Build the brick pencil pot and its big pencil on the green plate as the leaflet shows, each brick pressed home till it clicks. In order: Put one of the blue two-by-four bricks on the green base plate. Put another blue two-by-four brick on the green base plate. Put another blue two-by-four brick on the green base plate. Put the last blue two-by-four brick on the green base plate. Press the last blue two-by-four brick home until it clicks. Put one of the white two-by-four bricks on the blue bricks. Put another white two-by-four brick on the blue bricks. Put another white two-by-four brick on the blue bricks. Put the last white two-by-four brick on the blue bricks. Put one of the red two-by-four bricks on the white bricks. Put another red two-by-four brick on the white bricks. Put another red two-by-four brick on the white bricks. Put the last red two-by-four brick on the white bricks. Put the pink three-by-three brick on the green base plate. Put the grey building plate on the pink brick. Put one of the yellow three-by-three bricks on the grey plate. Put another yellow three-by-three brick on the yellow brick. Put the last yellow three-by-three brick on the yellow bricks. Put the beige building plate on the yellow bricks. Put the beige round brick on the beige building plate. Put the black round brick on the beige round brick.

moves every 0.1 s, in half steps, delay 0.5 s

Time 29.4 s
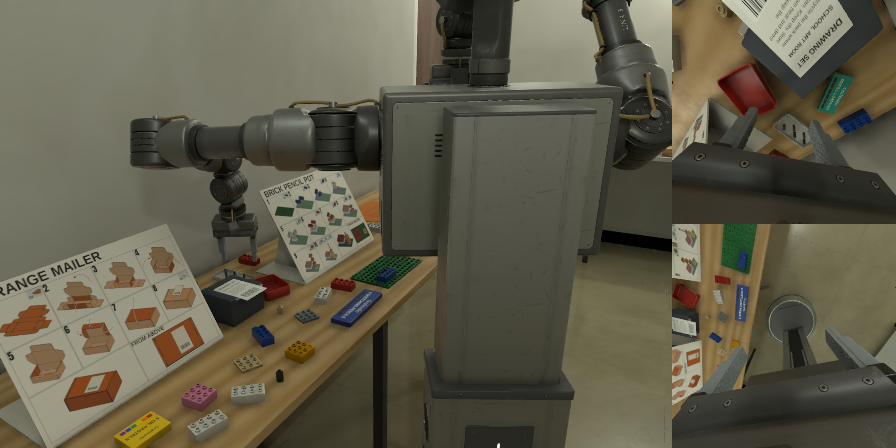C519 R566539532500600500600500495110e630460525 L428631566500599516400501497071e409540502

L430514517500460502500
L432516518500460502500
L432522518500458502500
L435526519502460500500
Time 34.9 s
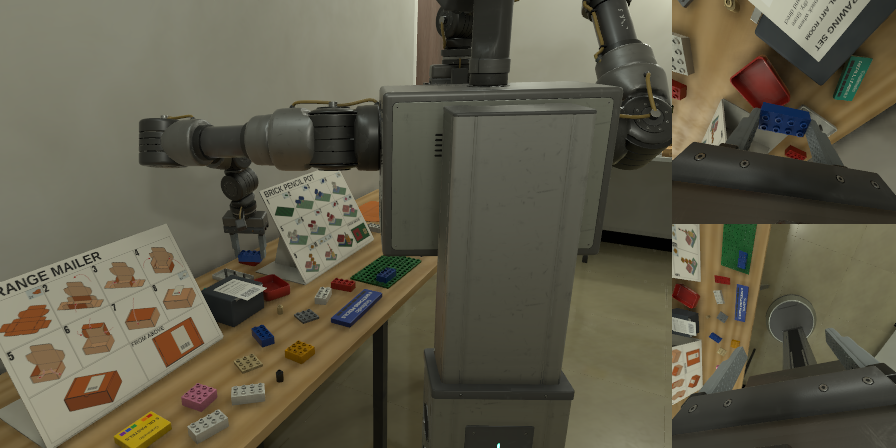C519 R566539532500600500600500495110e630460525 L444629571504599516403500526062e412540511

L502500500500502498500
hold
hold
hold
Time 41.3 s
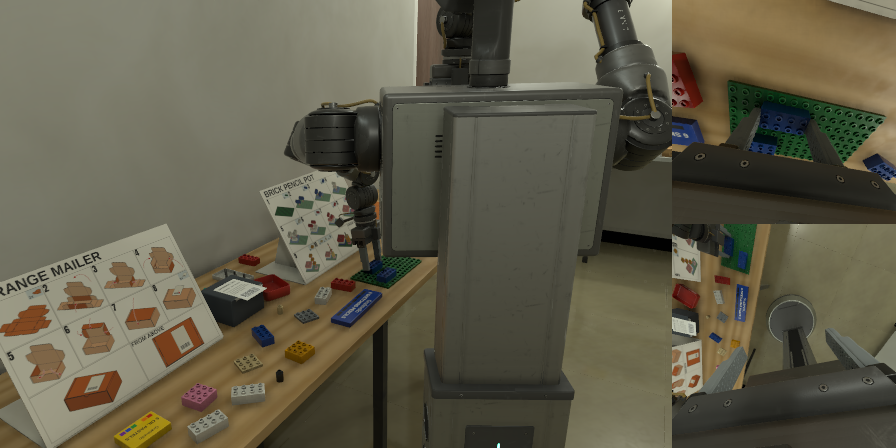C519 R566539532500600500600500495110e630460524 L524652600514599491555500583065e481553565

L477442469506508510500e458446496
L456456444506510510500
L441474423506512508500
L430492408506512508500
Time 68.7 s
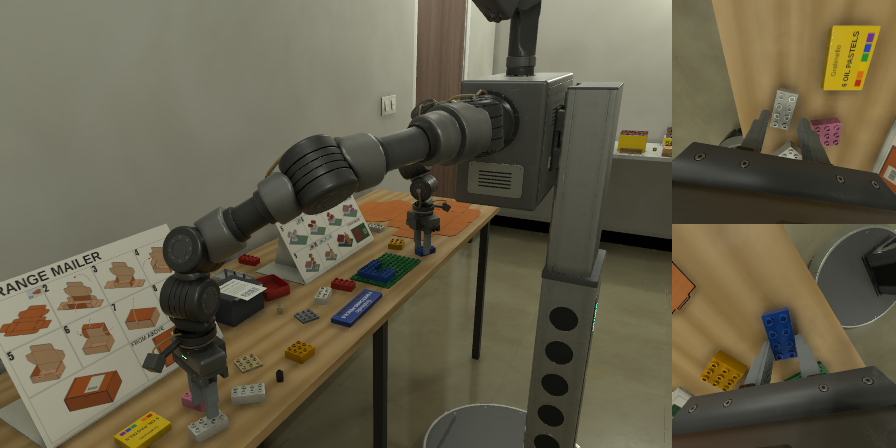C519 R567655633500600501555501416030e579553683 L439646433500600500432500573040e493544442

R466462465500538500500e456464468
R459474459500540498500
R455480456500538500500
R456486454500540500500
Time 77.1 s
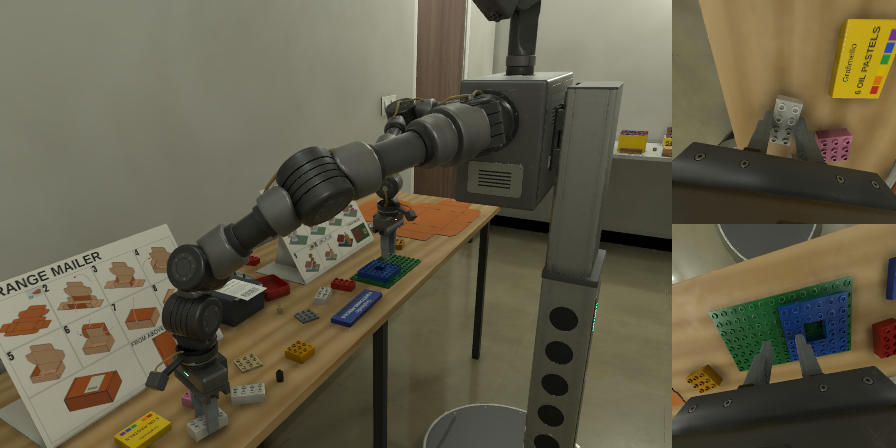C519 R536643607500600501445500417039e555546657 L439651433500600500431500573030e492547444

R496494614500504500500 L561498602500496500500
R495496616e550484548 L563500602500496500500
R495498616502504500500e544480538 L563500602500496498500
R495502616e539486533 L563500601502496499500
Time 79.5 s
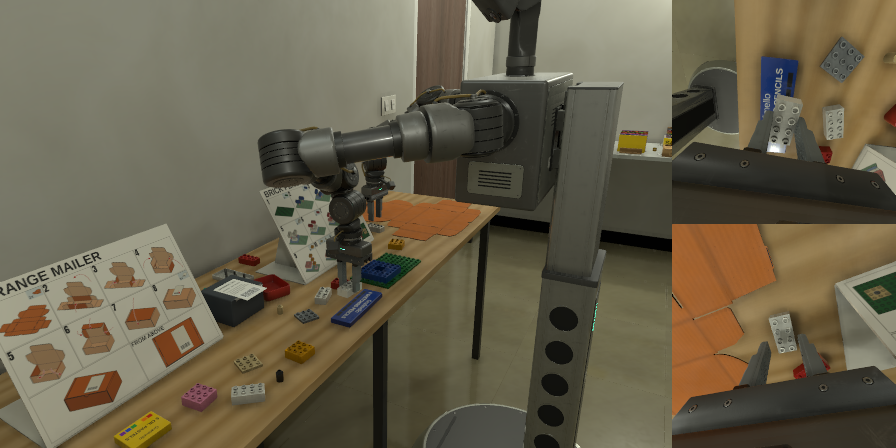C519 R533646694500600501438501422039e584542689 L509642545500600500420500560030e475548502

L561506600500496500500
L560506596502496500500
L554508588500496500500e553496592
L542508570e547482576
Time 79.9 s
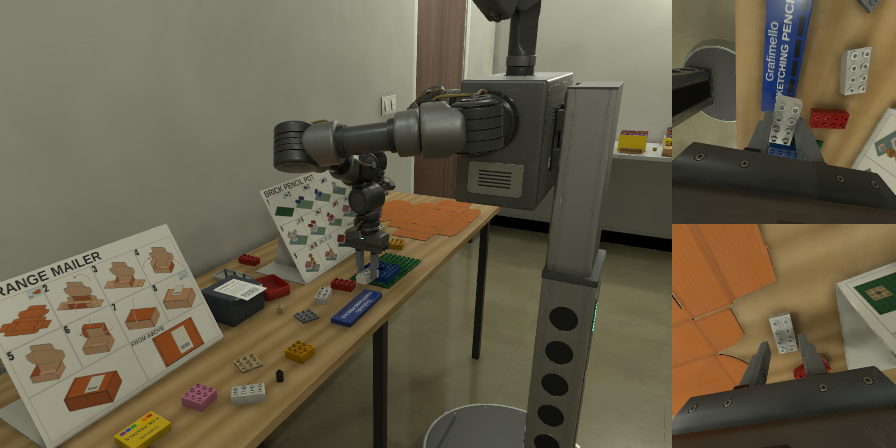C519 R533646694500600501438501422039e584542689 L521643565500600500418500558030e480548530

L530506551502498500500e538486555
L518504527e518496525
L506504510
L498502500
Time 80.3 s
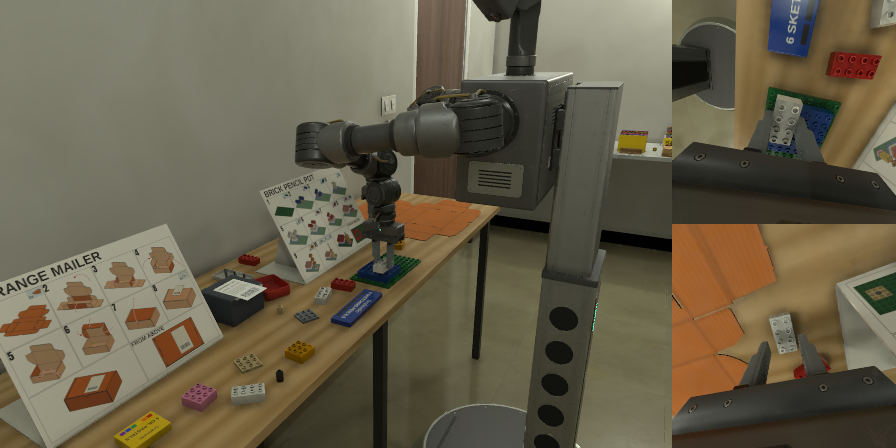C519 R533646694500600500438501422039e584542689 L534645587500600500416500555030e491550551

hold
hold
hold
L501502496
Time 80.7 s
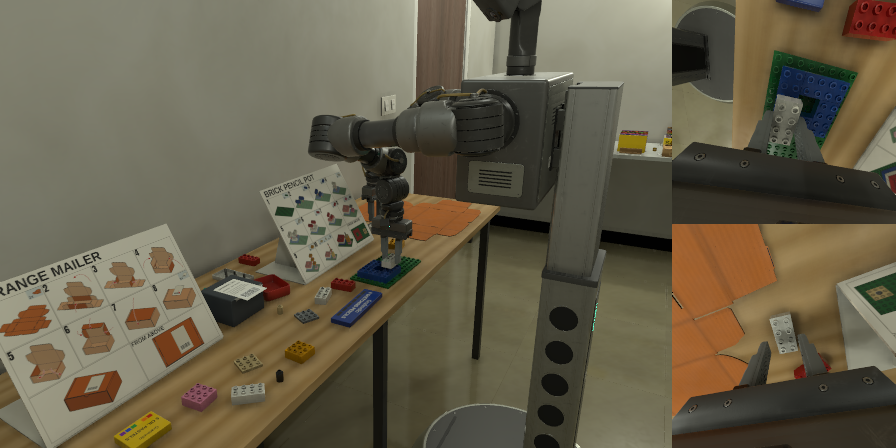C519 R533646694500600500438501422039e584542689 L538646592500600500416500554030e496548558

L502504492
L501506494
L500508498
L500510500
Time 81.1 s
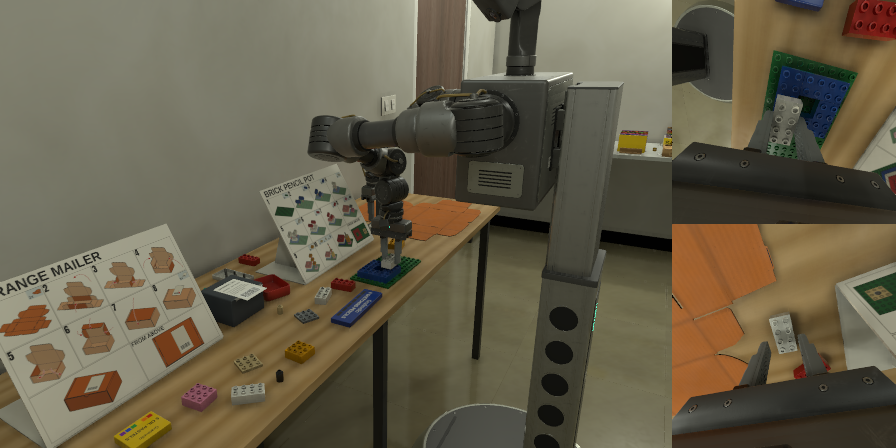C519 R533646694500600500438501422039e584542689 L538646592500600500416500554030e496548558

L500510500
L500508500
L500508500
L500516498
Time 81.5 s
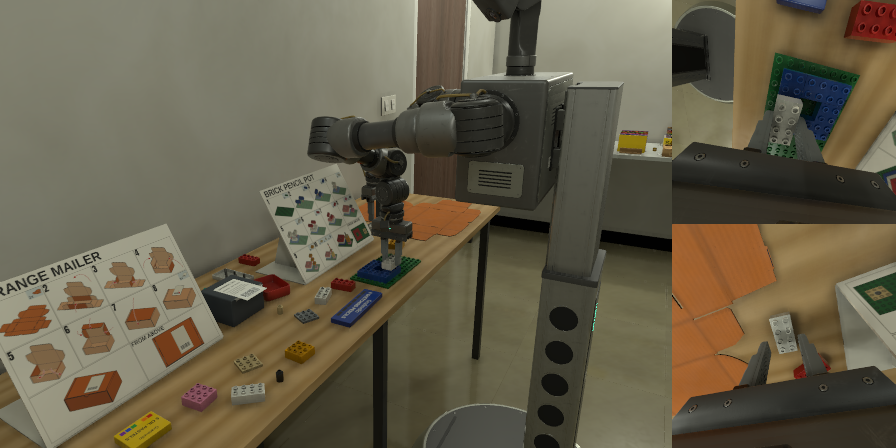C519 R533646694500600500438501422039e584542689 L538647591500600500416500554030e495549558

L500526498
L500532498
L499536498
hold
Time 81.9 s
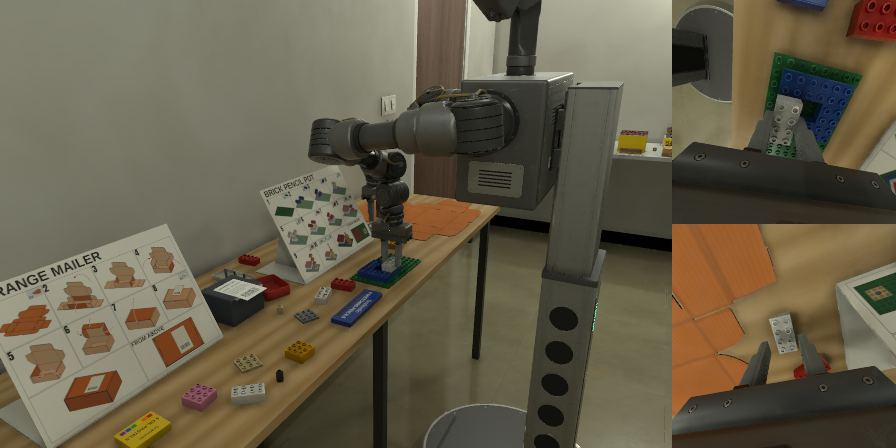C519 R533646694500600501438501422039e584542689 L538648591500600500416500554030e496550558

L499524498
L499514498
L499502498
L499500498
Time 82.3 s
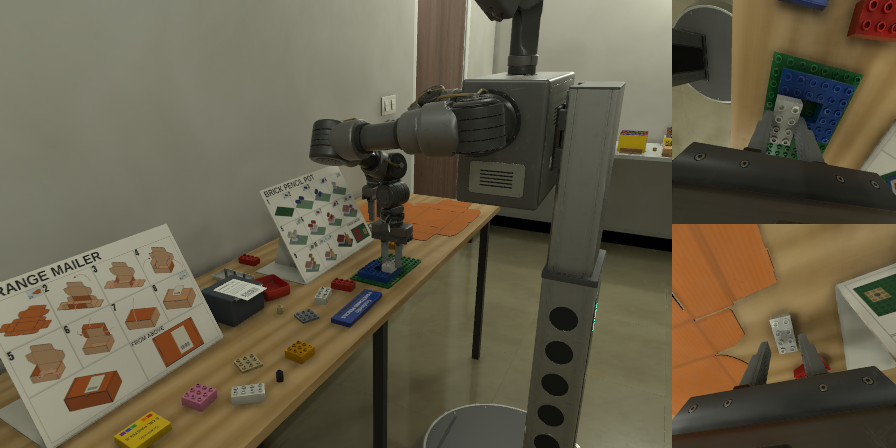C519 R534646694500600501438501422039e584542689 L538649591499600501416499555030e496552557

hold
L500500500
hold
hold
R500520500
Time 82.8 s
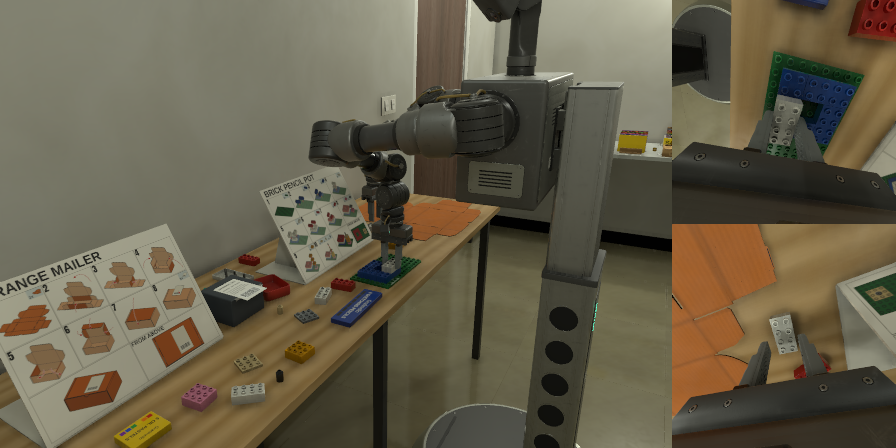C519 R533646694500600500438501422039e584542689 L538649591500600501416499555030e496552557

R500540500
R500548498498500500500
R500542500
R500526500
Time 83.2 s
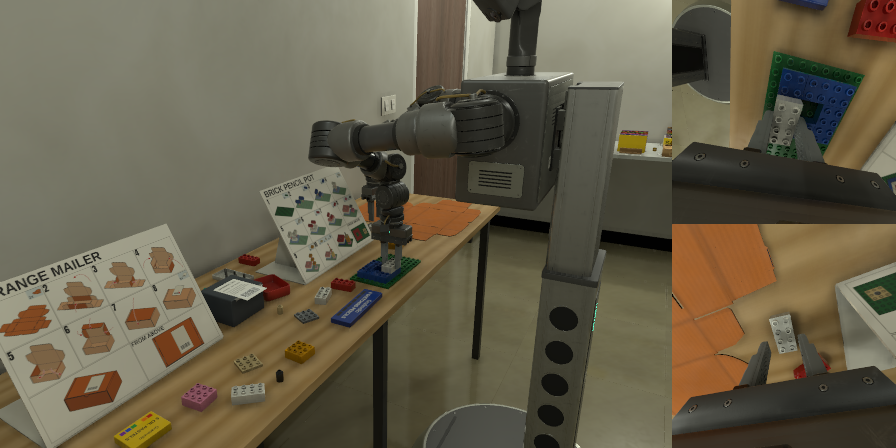C519 R533646694500600501438501422039e584542689 L538649591500600501416499554030e496552557

hold
hold
L500500498498500500500
hold
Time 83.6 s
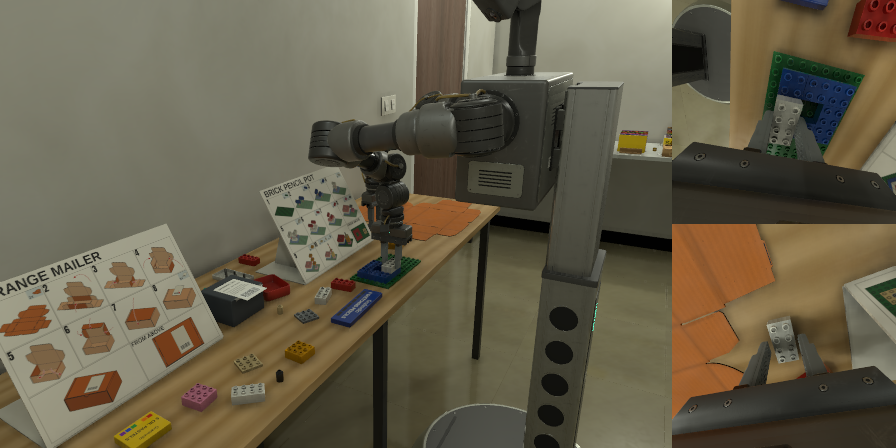C519 R533654694501600500438500422039e583548687 L538649591500600501416499554030e496552557

hold
R500500500500500500461 L500500498498500500510
L500500500500500500509
hold
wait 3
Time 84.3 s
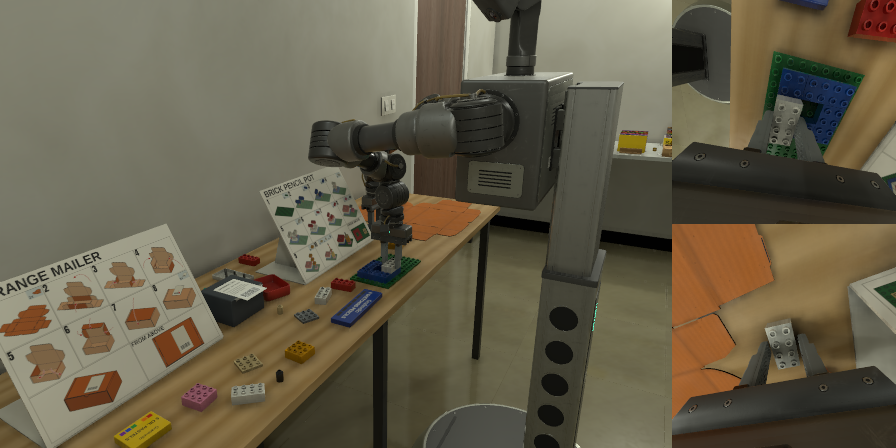C519 R533655694500600500438500422039e582549687 L538649591500600500416500554030e496552557

R500486500 L500488498
R500462500 L499466496
R502440492502508500500 L485456476500504500500
R509428480500522500500 L463468441500510500500
R518438453500532500500 L444484412500514500500e444476420
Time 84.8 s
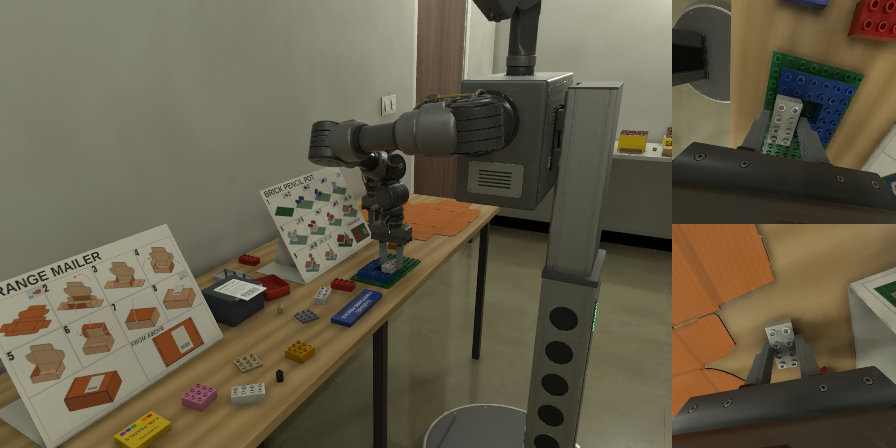C519 R533655694500600500438500422030e582549687 L538649591500600501416499554039e496552557

R528462422500538500500e525476517 L437494399498518500500e441480407
R533488401500540500500 L435496397498518500500e444484395
R535498393498542500500 L435498397500518500500e450486386
R531500392498542500500 L437500398500518500500
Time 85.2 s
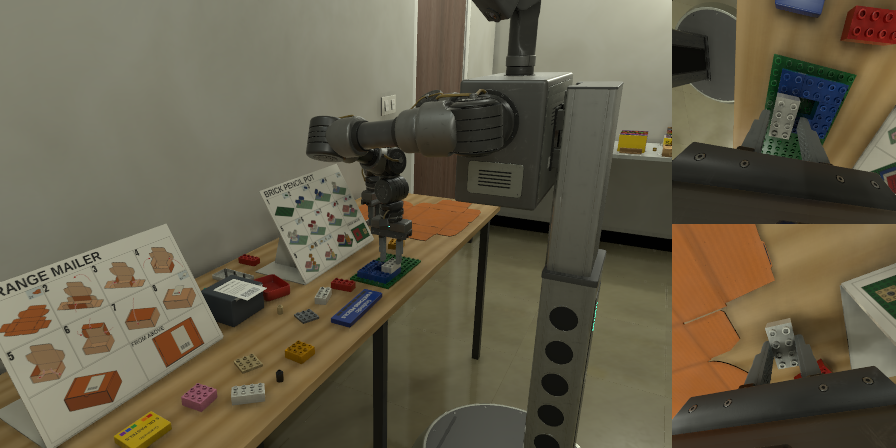C519 R534647693500600500435500424030e586542690 L536643588500600500417500556039e491546553

R525500391498542500500 L437498399500518500500
R520502388498542500500 L437500399498516500500
R512504386499540498500 L435500397500516500500
R504504387500540498500 L435502397500518500500e494484362
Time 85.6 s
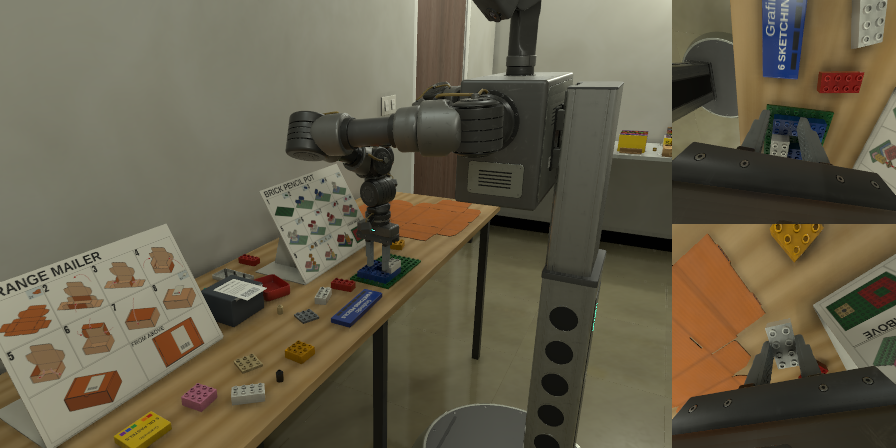C519 R540640675500600500415500447030e590540692 L521642565500600500425500567039e480543532

R493504387500542500500e433518448 L435502397500518500500e506484361
R485504389500542500500e429512439 L437500399500518500500e514490363
R474506390498542500500e422500427 L437500399500518500500e527506358
R465506394498542500500e422500418 L437502398500518500500e538506365
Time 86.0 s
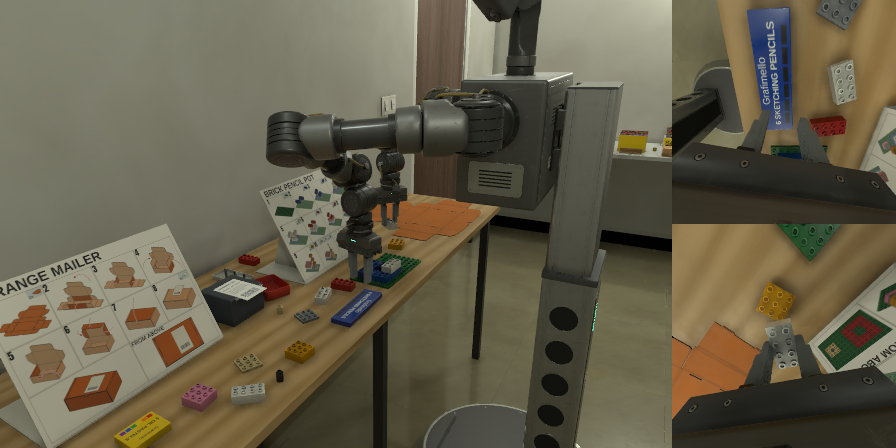C519 R544640655499600500405499470030e584544689 L510641548500600500433500574039e474541505

R456504396500542500500 L435502397500518500500
R451506399500542500500 L435502399500518502500
R446508402500540500500e439508406 L437502399500518502500
R442510409500540500500e442498401 L437502399498518501500
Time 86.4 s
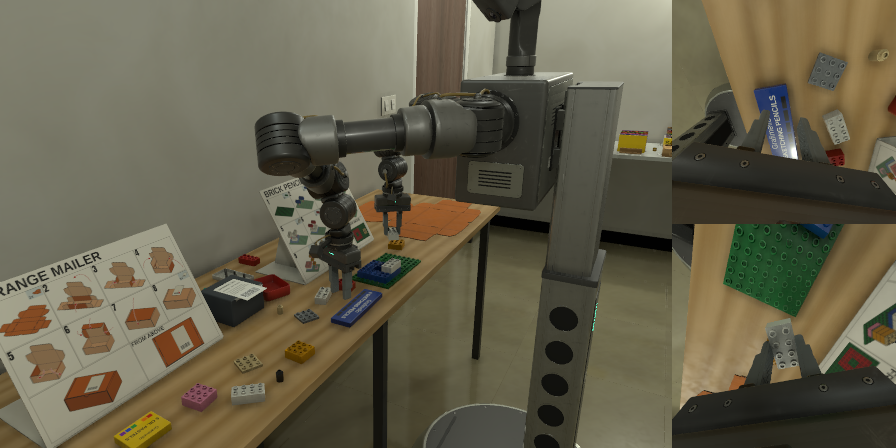C519 R542641633500600500400500498030e570547676 L497641527500600501443500582039e477539476

R441510413500538502500e452502405 L437502399500518500500e550504424
R449510425500534502500 L435504399500518500500
R463510443500526502500 L437504398500518500500
R476508465500516500500 L437504399500518502500
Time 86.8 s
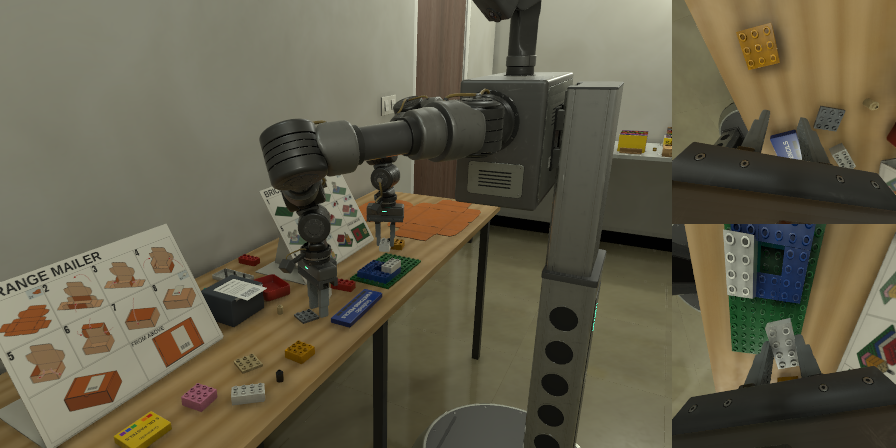C519 R531643609500600500405500531030e556549658 L482642504500600501454500589039e486539453

R489506487 L436504401500518502500
L438506402498518501500
R501502502500500502500 L439506406498518500500
L448508419500516500500
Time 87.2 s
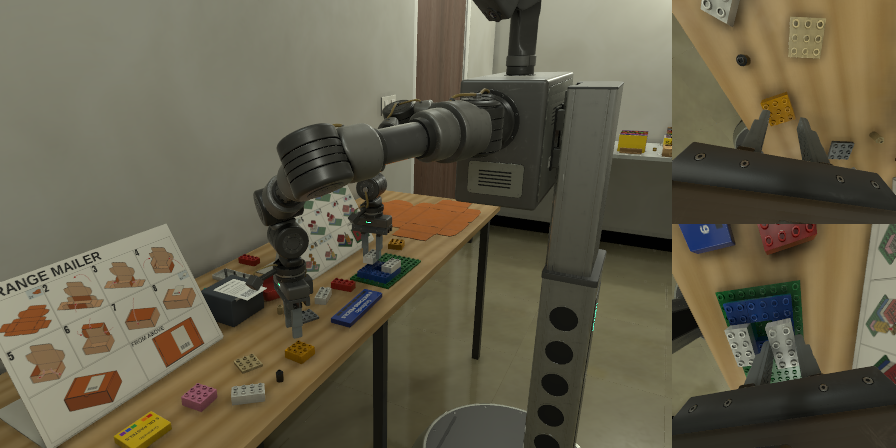C519 R522645595500600500414500550030e548550642 L471643485501600501464500593039e495539439

L460510438500512502500
L477508461
L489504485
L499500498500502500500
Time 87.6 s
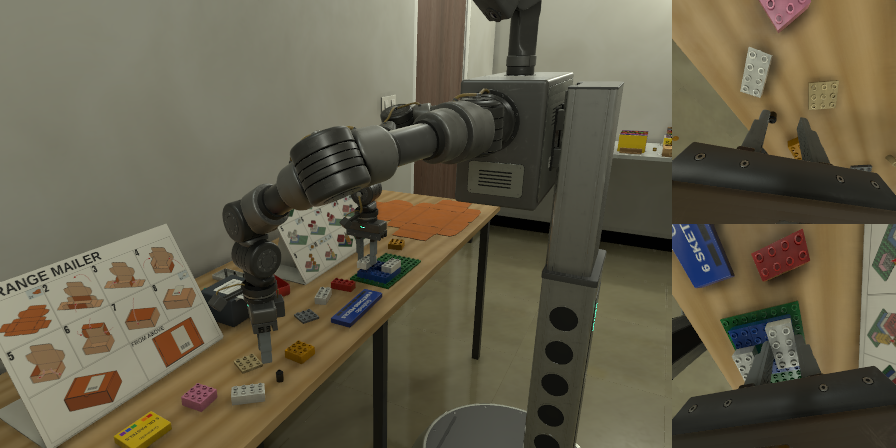C519 R520646592500600500416500555030e548551639 L456644463501600500478500597039e498540435

hold
hold
R501500502 L500500500
hold
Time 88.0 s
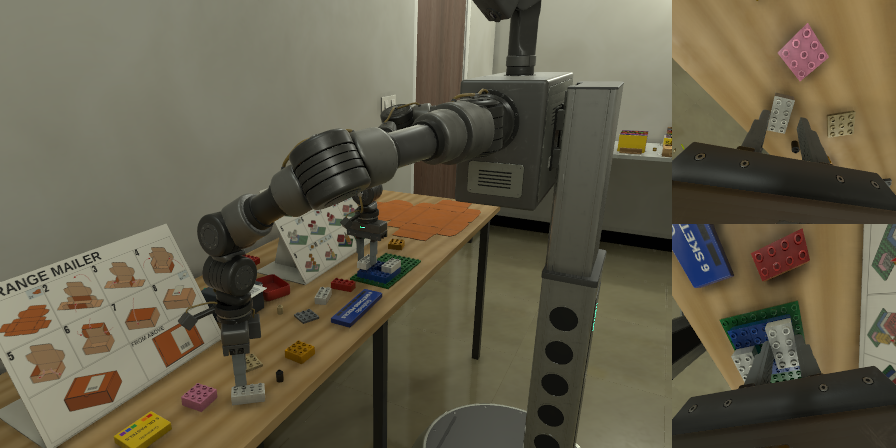C519 R520646592499600500416500555030e548551640 L450646454500600500483500599039e498541436

R501504502
R501508502
R500510502
R500508500
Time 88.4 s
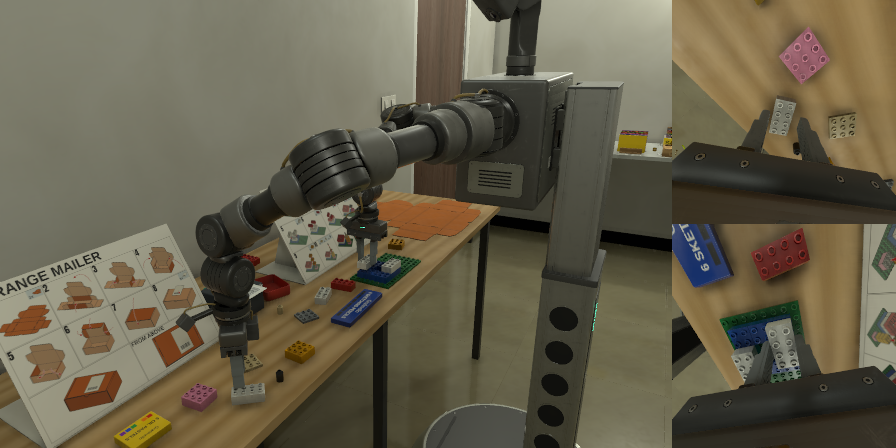C519 R520646593499600500416500555030e548551640 L450646454500600500484500599039e497541436

R500508500
R502508500
R502516500
R502524500
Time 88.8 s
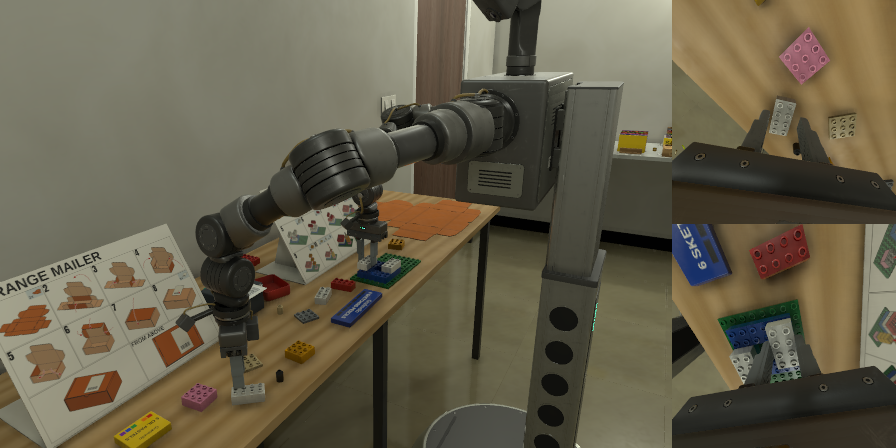C519 R520648593499600500416500555030e548552640 L450646454500600500484500599039e497541436

R502528500
R502530500
hold
R502526500
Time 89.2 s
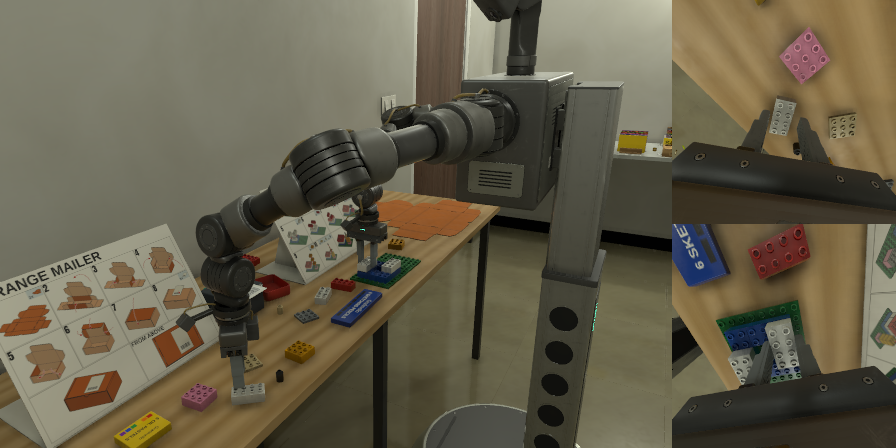C519 R520648593499600500416499555030e548553640 L451646454500600500484500599039e497541436

R502516500
R502504500
R502502500
hold
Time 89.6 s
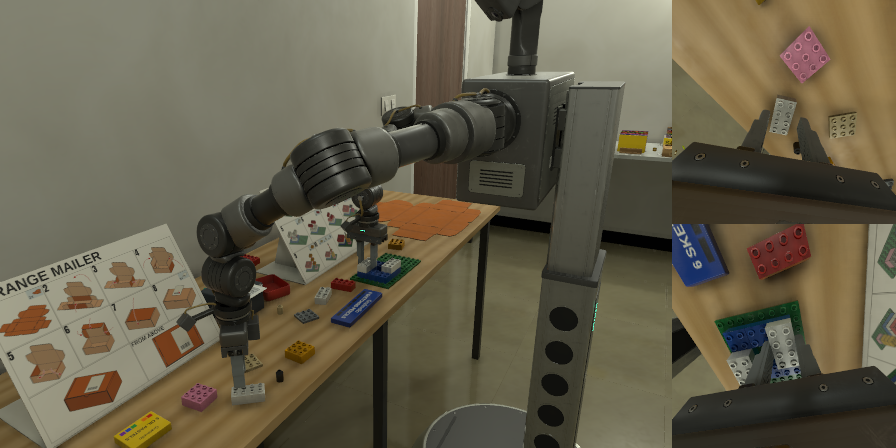C519 R520649593499600500416499555030e548554639 L451645454500600500484500599039e497541436

hold
hold
hold
L500520500
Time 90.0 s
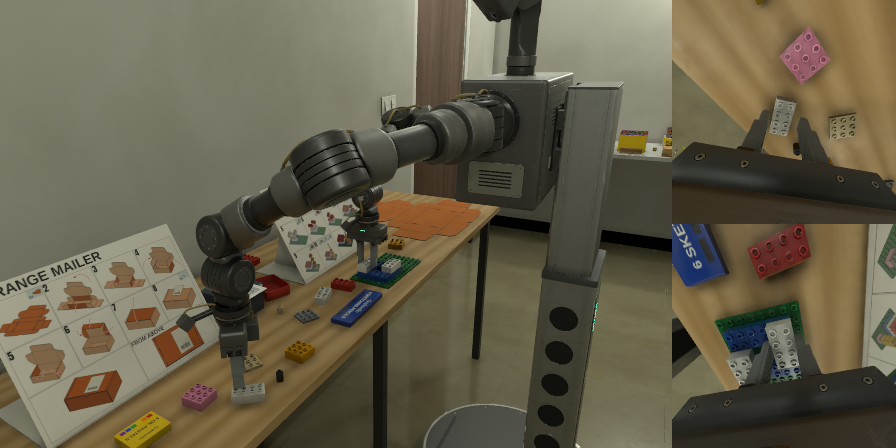C519 R520649593499600500416499555030e548554640 L450646454500600500484500599039e497541436

L500540500e485512517
L502550500e484514521
L500542500e488520515
L500526500
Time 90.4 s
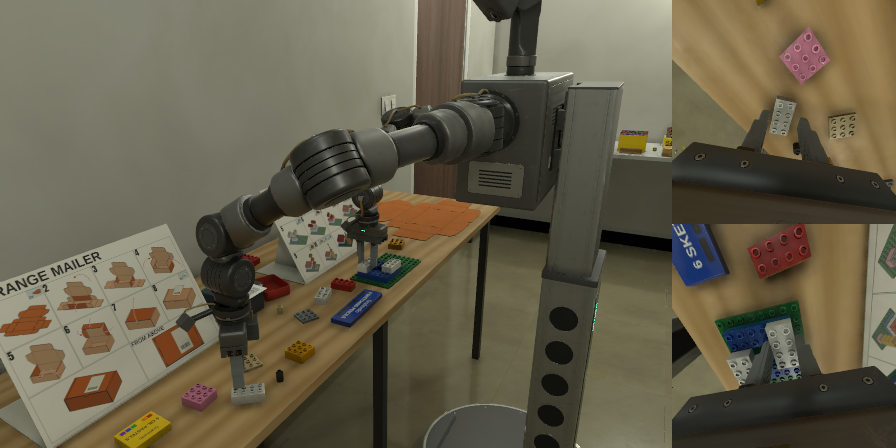C519 R520649593499600500416499555030e548554640 L450646454500600500484500599039e497541436

hold
hold
hold
hold
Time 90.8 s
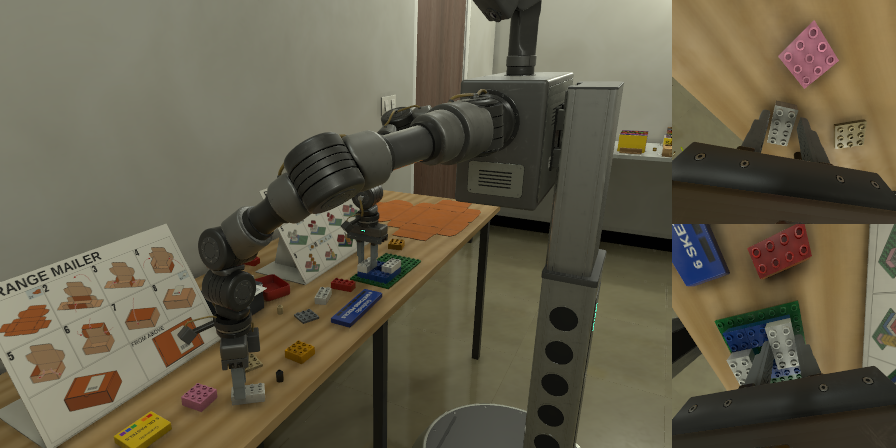C519 R520649593499600500416499555030e548554640 L451655454501600500484500599039e495544440

R500502502500500498510 L500500500500500500461
R500502502500500498509
hold
hold
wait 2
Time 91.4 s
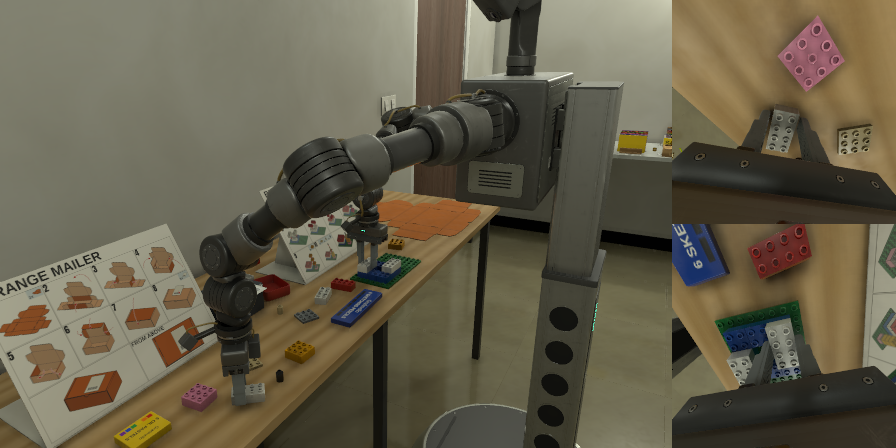C519 R520649593499600500416499555030e548554640 L450655454500600500484500599039e495544440

R500496500 L502496500
R500476500 L502474500
R500450500500502500500 L501450502
R500420500500506500500e492428508 L507430512500506500500
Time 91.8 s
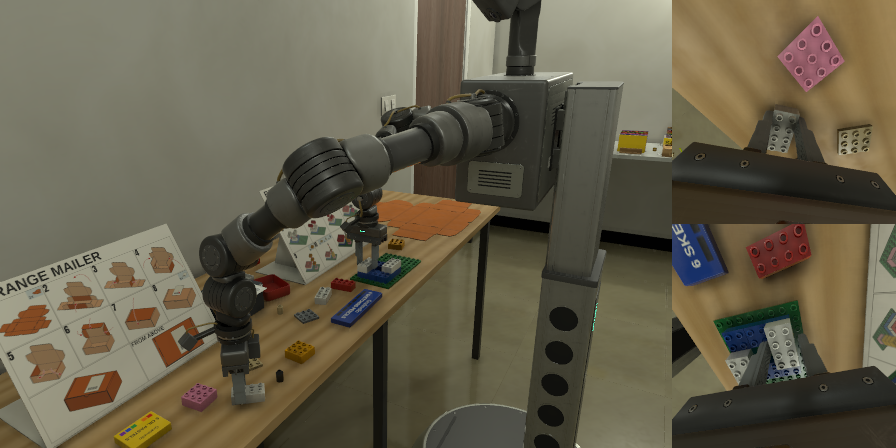C519 R520649593500600500416500555039e548554639 L450655454500600500484500599030e495545440

R502402500500508500500e492400506 L517426529500512500500
R502388500500510500500e497382503 L535448558500514500500
R502386500500510500500e503390505 L549474585500514500500
R502386500498512500500e510386501 L558492599498516500500
R501386504498512500500e516394502 L556494605500516498500
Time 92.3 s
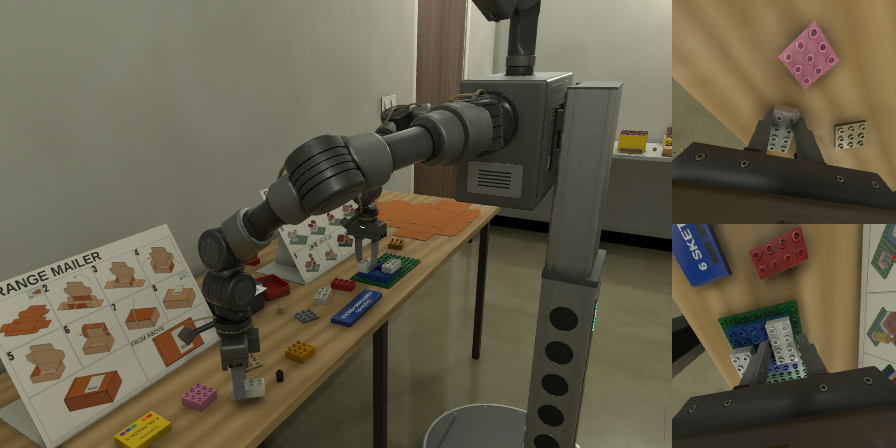C519 R520640593500600500417500556039e547547641 L451647455500600500485500599030e497541436

R513392524500510498500e527408523 L558496603500516498500
R524400543500510498500e540406537 L559496602500516500500
R531406557500512500500e552408548 L558496603500516500500
R534406562500512500500e558418556 L560496606500516498500
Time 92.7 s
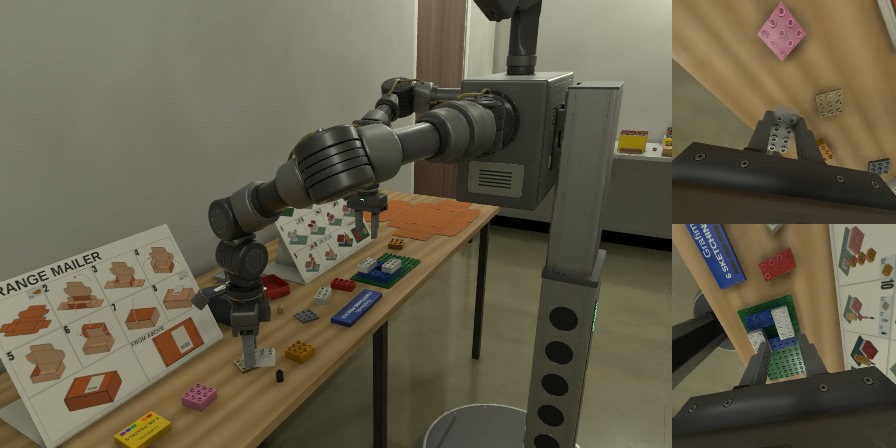C519 R520617593499600500422499562039e548524641 L460640470499600500495500600030e498538435

R535410565500510498500e560434558 L558498603500516498500
R535408567500510498500e570426551 L558500603502516500500
R535410567500512498500e578418542 L559500602502516500500
R537412565500512500500e581426539 L559498602500516500500
